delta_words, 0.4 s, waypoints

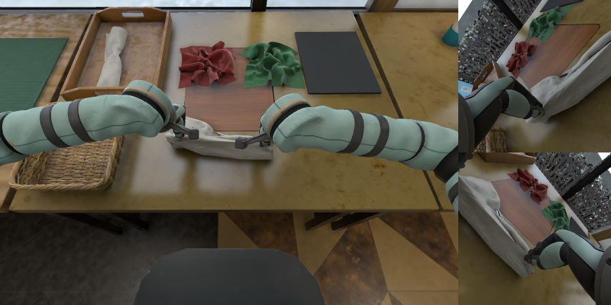R 87 475 274, 0 99 -13, 3 13 99, 0, tips 13 40 103, 20 38 104, 3 42 106. L -119 475 300, -1 99 -13, -9 -13 -99, 0, tips 10 -31 106, 15 -41 105, 2 -38 105. Base. Head 0 52. Camera 542, 0 89 46, 100 0 0

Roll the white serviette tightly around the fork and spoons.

R left 1 up 13 away 15 tipnear 3 cw 1 tipleft 1 open 1t501510496i497493497m501493496 L up 15 away 15 tipnear 3t504481493i502509496m501505497 B500500500
